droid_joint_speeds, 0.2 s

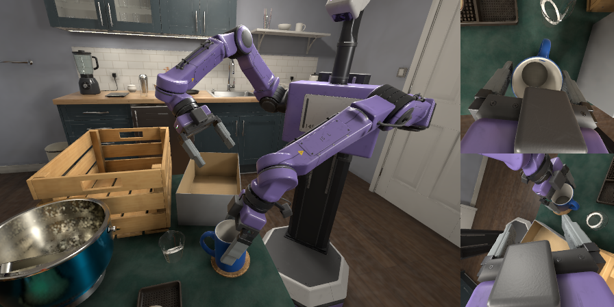R joints 144 17 0 82 55 -85 -66, 565 -209 1008, 0 69 -72, 93 -26 -25, 94. L joints 106 -18 28 44 3 -46 -19, 653 -110 831, 26 -39 -88, -84 -55 0, 94. Torso joints 671. Camera 986 85 1225, -79 -47 -39, -52 85 3

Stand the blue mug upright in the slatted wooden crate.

[-0.04, -0.05, 0.02, -0.05, -0.02, -0.02, 0.02, 0.00, 0.09, 0.03, 0.02, 0.09, 0.01, 0.01, 0.01, 0.00, 0.000]
